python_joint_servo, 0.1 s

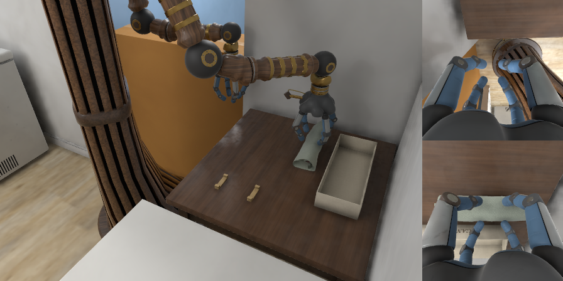R joints 62 25 -70 75 23 -84 3, 623 -396 880, 1 0 -100, 100 1 1, 71, tips 0 -44 179, 43 0 179, -2 47 179, -48 3 179. L joints -79 -3 39 97 2 -94 128, 424 -37 902, 0 0 -100, -6 -100 0, 44, tips 0 32 179, 32 0 179, 0 -32 179, -33 0 179. Torso joints 664. Base. Camera -15 -1296 1611, 21 79 -58, 96 -28 -4
right.servo_j([1.083, 0.438, -1.220, 1.305, 0.406, -1.459, 0.053])
right.gripper.move(0.071)
right.move_thumb(0.000, -0.044, 0.179)
right.move_index(0.043, 0.000, 0.179)
right.move_middle(-0.002, 0.047, 0.179)
right.move_ring(-0.048, 0.003, 0.179)
left.servo_j([-1.386, -0.049, 0.672, 1.689, 0.029, -1.649, 2.230])
left.gripper.move(0.044)
left.move_thumb(0.000, 0.032, 0.179)
left.move_index(0.032, 0.000, 0.179)
left.move_middle(0.000, -0.032, 0.179)
left.move_ring(-0.033, 0.000, 0.179)
torso.move(0.664)
base.move(0.000, 0.000, 0.000)

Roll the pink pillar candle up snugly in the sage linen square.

right.servo_j([1.087, 0.432, -1.220, 1.304, 0.409, -1.459, 0.049])
right.gripper.move(0.114)
right.move_thumb(0.000, -0.061, 0.179)
right.move_index(0.062, 0.000, 0.179)
right.move_middle(0.000, 0.076, 0.178)
right.move_ring(-0.073, 0.001, 0.178)
left.servo_j([-1.387, -0.053, 0.670, 1.695, 0.031, -1.650, 2.234])
left.gripper.move(0.045)
left.move_ring(-0.032, 0.000, 0.179)
